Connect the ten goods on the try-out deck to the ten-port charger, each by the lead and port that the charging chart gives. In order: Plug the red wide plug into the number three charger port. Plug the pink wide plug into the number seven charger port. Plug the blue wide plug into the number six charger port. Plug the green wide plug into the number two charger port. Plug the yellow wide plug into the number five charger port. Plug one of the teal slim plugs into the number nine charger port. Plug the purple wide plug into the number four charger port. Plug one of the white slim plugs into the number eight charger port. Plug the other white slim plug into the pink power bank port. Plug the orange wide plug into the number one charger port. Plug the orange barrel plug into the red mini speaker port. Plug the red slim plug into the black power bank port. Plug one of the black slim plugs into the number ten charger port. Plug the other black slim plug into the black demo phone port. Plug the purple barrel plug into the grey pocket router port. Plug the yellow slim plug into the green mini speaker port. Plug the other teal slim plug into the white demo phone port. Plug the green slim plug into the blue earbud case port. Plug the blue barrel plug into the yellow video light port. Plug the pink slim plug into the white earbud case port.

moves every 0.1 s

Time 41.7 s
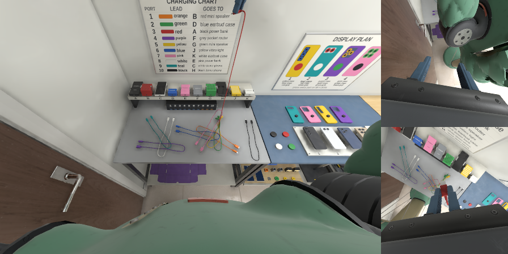C555 R543539413488599512570500571015e651515338 L419513190512589544594504466060e424426279 E491554

L506473502473499499500
L508470502472499499500e514548578
L511468505472500498500
L514465510472500498500
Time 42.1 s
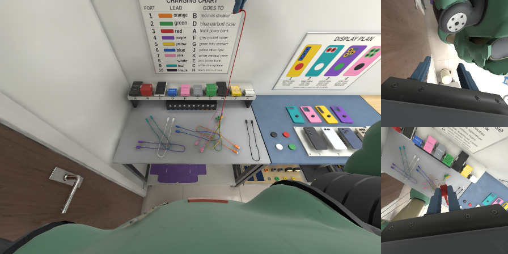C555 R543539411488599512570500571015e651514337 L424500192514599504594488468060e428443307 E491554

L517463517472500497500
L519462524472499496500
L522464530473499495500
L524465534474499494500
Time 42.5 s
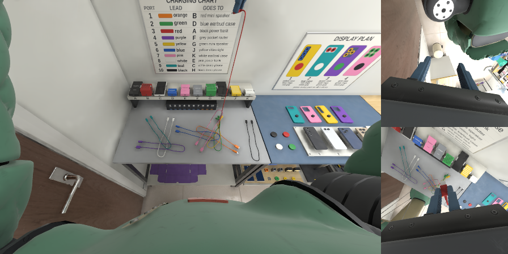C555 R542539411488599512570500571015e651514337 L433484204519592465593472478060e433471334 E491554

L527468539475498493500e517589550
L530470543476497493500
L534475549477496493500
L536481553479495493500
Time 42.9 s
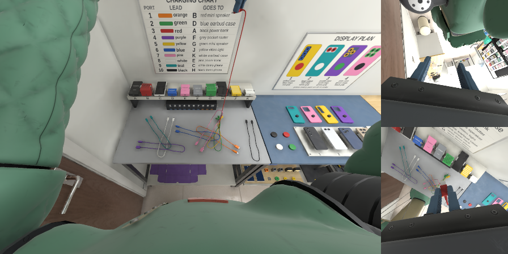C555 R542539411488599512570500571015e651514336 L446472224529571436591458494060e440506351 E491554

L537487556481495493500e492596522
L538492557484494494500e485593517
L538500557486493494500
L540506557487492494500
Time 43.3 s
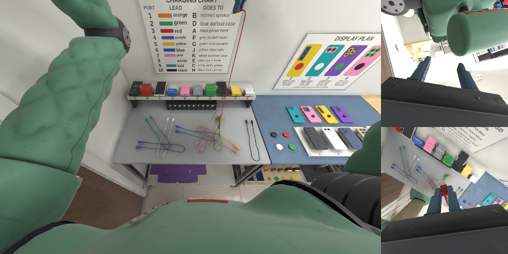C555 R542539411488599512570500571015e651514336 L463471249540551424586451513060e438540358 E491554

L544512557488492495500
L547518559490491496500
L546525556492490497500
L546532556494490498500e506575486
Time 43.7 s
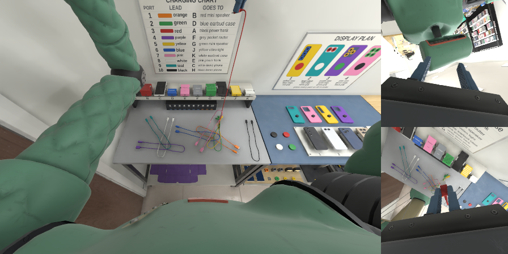C555 R542539410488599512570500571015e651514336 L482480275552537423581450531060e441572356 E491554

L545537553496490499500e507569483
L544540548497490500500
L544545543499491501500
L543548540501491502500
